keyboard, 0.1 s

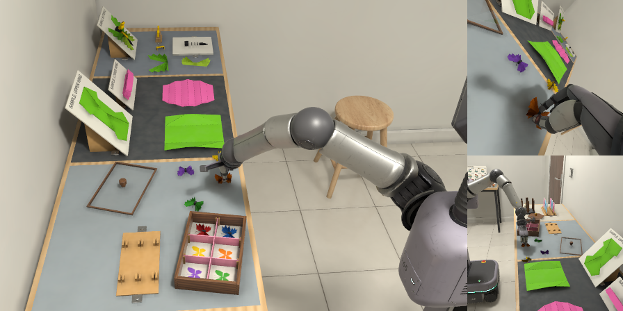R -3 948 1089, 0 100 2, -17 -2 99, 1, tips 13 29 104, 13 48 105, 6 37 60, -8 34 54. Base. Camera 982, 2 62 78, 100 -3 0

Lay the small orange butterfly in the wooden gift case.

> r4 x1
